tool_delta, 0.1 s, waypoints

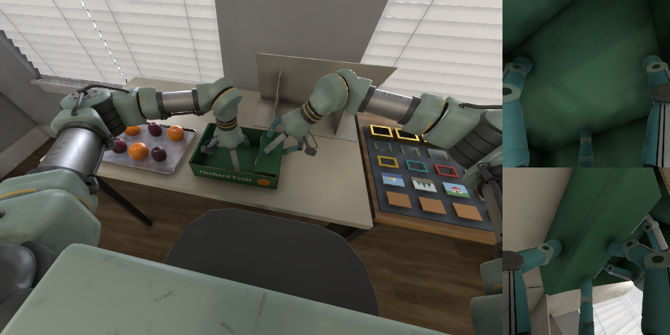R 76 442 414, -50 86 10, -85 -51 17, 67, tips 0 -43 146, 35 20 145, -35 21 146. L -69 511 419, 0 100 0, -98 0 21, 142, tips 0 82 147, 70 -41 147, -70 -41 147. Base. Head 12 54. Camera 525, 0 81 59, 100 0 0

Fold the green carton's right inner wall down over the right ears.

R496492525527500500501t500499501i504502501m497502501 L501500520500500498490t500492502i482500504m507501502 B500500500 E496499
